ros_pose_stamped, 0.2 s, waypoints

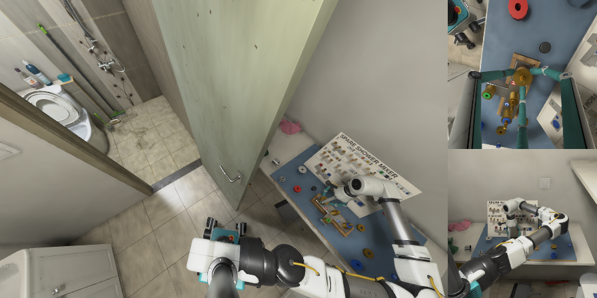R 358 -547 933, 0 0 -100, 51 -86 0, 36, tips 0 -24 198, 22 12 198, -21 13 199. Base. Camera 89 -2 1834, 50 8 -86, 15 -99 -1
pose: {position: {x: 0.3581, y: -0.5473, z: 0.9331}, orientation: {x: -0.965, y: -0.264, z: 0.001, w: 0.000}}
gripper: {position: 0.0360}
thumb: {thumb_x: 0.0000, thumb_y: -0.0242, thumb_z: 0.1980}
index: {index_x: 0.0218, index_y: 0.0120, index_z: 0.1984}
middle: {middle_x: -0.0207, middle_y: 0.0125, middle_z: 0.1987}
base: {forward: 0.0000, left: 0.0000, turn_left: 0.000}

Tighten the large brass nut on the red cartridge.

pose: {position: {x: 0.3589, y: -0.5475, z: 0.9336}, orientation: {x: -0.998, y: 0.056, z: 0.002, w: 0.001}}
gripper: {position: 0.0213}
thumb: {thumb_x: 0.0000, thumb_y: 0.0072, thumb_z: 0.1864}
index: {index_x: -0.0168, index_y: -0.0098, index_z: 0.1803}
middle: {middle_x: 0.0184, middle_y: -0.0112, middle_z: 0.1797}
base: {forward: 0.0000, left: 0.0002, turn_left: 0.000}
